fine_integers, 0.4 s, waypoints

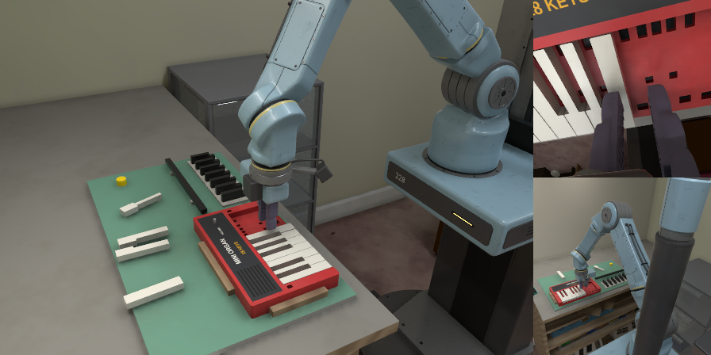R 557 40 56, 0 -2 -100, 1 -100 2, 18. Base. Camera 855 626 514, -39 -78 -49, -90 44 0
55716,4045,5571,31179,216,8,1808,0,0,0

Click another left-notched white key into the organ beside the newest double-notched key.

55713,3907,4075,31105,220,-36,1808,0,6,0
